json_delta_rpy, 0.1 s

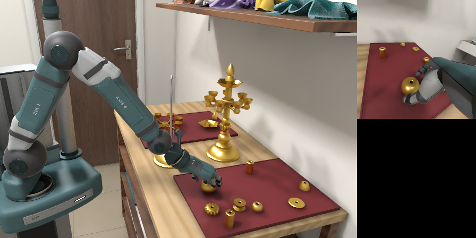R 375 451 50, -15 48 -87, 95 31 1, 43, tips 15 7 125, 15 86 126, 6 44 75. Base. Camera 901 -187 619, -67 63 -39, 68 73 3

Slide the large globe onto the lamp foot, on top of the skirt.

{"arm": {"position": {"x": -1.0, "y": 1.7, "z": -4.1}}}
